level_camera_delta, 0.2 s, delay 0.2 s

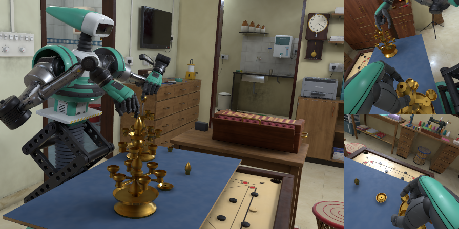R -145 247 1211, 14 93 34, 93 0 -36, 28, tips 15 17 124, 15 77 126, 6 43 74, -10 40 66, -21 39 59. L -124 247 1632, -34 94 -1, 2 1 100, 15, tips 15 -27 124, 16 -70 125, 7 -45 63, -10 -42 56, -22 -42 51. Base. Camera 581, 1 20 98, 100 -6 0

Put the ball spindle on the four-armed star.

R500500500500500500499t500500500m500500500l499500499 L500505501500500500485t502481494i502519495m500501501r500500500l501501501 B500500500
